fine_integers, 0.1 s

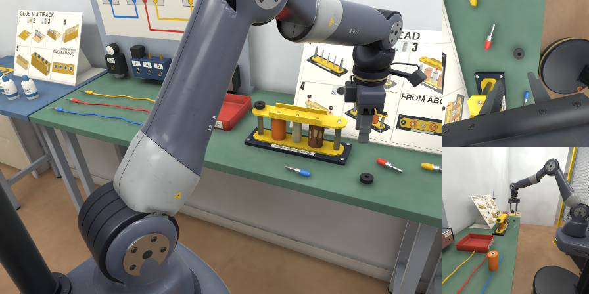R 593 -98 131, 1 0 -100, -85 -53 0, 44. Camera -81 -358 565, 57 61 -56, 68 -72 -9
59268,-9842,13132,-27443,15289,-99,4450

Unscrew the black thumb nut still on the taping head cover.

59295,-7069,15163,-23281,21116,57,4450
